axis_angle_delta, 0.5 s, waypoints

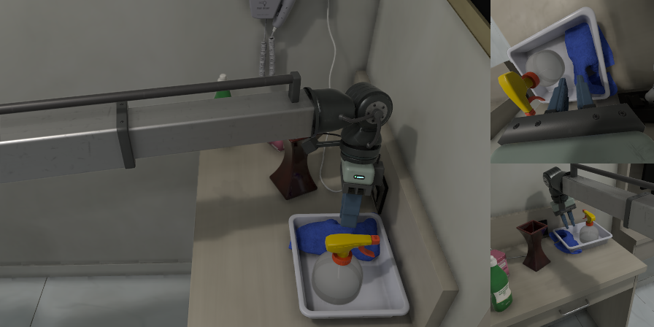R 587 -772 790, -26 -9 -96, 91 30 -28, 20. Camera -28 -860 1444, 67 33 -66, 45 -89 1

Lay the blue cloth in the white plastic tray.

position: -0.6 3.4 7.5; rotation: -0.48 0.05 -0.88 0.1; gripper: 6.5
